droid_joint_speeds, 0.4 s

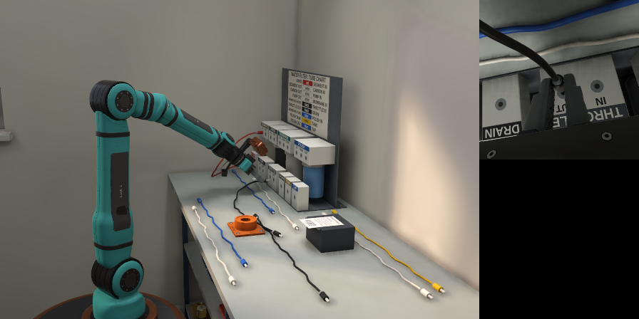R joints -30 -2 121 -52 31 72, 677 253 55, 72 -5 -69, 6 100 -1, 13. Camera -33 -1621 623, 30 92 -24, 95 -31 0

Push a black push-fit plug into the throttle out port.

[0.00, 0.01, -0.01, 0.00, 0.00, 0.00, 1.00]
